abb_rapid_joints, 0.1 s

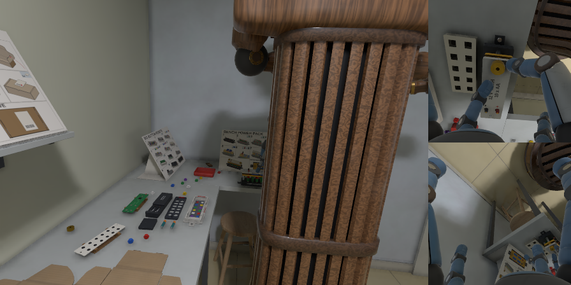R joints 81 88 -106 140 76 -81 -30, 428 -350 287, 0 0 -100, 0 100 0, 195, tips 0 -110 179, 109 0 179, 0 109 179, -109 0 179. L joints -76 89 130 121 -66 -57 -2, 462 55 119, 0 0 -100, -64 -77 0, 37, tips 0 28 179, 139 0 163, 0 -29 179, -134 0 167. Torso joints 493. Base. Camera -856 294 553, 97 7 -23, 9 -100 4
T_ROB_R: MoveAbsJ [81.4,88.3,-106.3,140.0,76.1,-81.1,-30.0], vmax, fine, tool0;
T_ROB_R: g_MoveTo 195.4;
T_ROB_R: Set_thumb [0.0,-109.6,178.9];
T_ROB_R: Set_index [109.4,0.0,179.0];
T_ROB_R: Set_middle [0.0,109.4,179.0];
T_ROB_R: Set_ring [-109.4,0.0,179.0];
T_ROB_L: MoveAbsJ [-75.7,89.4,129.6,120.7,-66.1,-57.3,-2.2], vmax, fine, tool0;
T_ROB_L: g_MoveTo 37.3;
T_ROB_L: Set_thumb [0.0,27.8,178.7];
T_ROB_L: Set_index [138.7,0.3,163.2];
T_ROB_L: Set_middle [0.0,-29.1,178.7];
T_ROB_L: Set_ring [-134.2,0.0,167.4];
Set_torso [493.4];
Set_base [0.0,0.0,0.0];

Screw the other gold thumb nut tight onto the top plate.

T_ROB_R: MoveAbsJ [81.3,88.3,-106.2,140.0,76.1,-81.1,-30.0], vmax, fine, tool0;
T_ROB_L: MoveAbsJ [-74.9,88.1,129.8,124.4,-62.7,-59.6,-7.1], vmax, fine, tool0;
T_ROB_L: g_MoveTo 37.5;
T_ROB_L: Set_thumb [0.0,28.6,178.6];
T_ROB_L: Set_index [144.9,0.3,158.8];
T_ROB_L: Set_middle [-0.3,-28.7,179.0];
T_ROB_L: Set_ring [-145.7,0.0,157.9];
Set_base [0.1,0.2,0.0];
